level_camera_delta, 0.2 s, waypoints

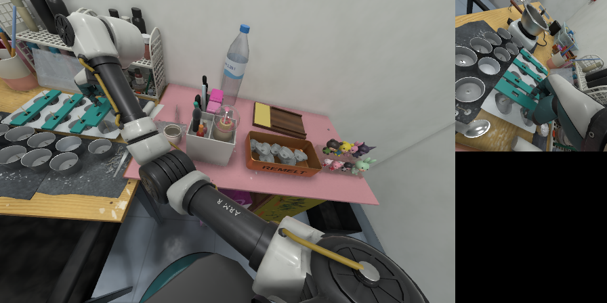R -305 359 400, 0 100 9, -100 -1 5, 12, tips 15 28 124, 16 65 125, 6 44 64, -10 41 58, -22 41 52. Base. Head -38 36. Camera 429, 17 78 61, 98 -22 0

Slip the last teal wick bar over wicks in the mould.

R501500502500500500488t501506499i501494499m500500500r500500500l501499501 B500500500
